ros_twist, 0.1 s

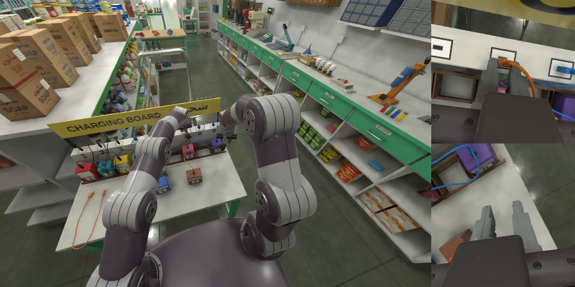R 502 -223 230, 33 -12 -94, -34 -94 0, 26. L 699 -22 190, 52 0 -85, -1 -100 0, 16. Base. Camera 19 -23 784, 64 -19 -75, -29 -96 0

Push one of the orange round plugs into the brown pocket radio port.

right_twist: {linear: {x: 0.000, y: 0.000, z: 0.000}, angular: {x: 0.00, y: 0.00, z: 0.00}}
right_gripper: {position: 0.026}
left_twist: {linear: {x: 0.015, y: 0.004, z: -0.002}, angular: {x: 0.00, y: 0.00, z: 0.00}}
left_gripper: {position: 0.000}
cmd_vel: {linear: {x: 0.000, y: 0.000}, angular: {z: 0.00}}
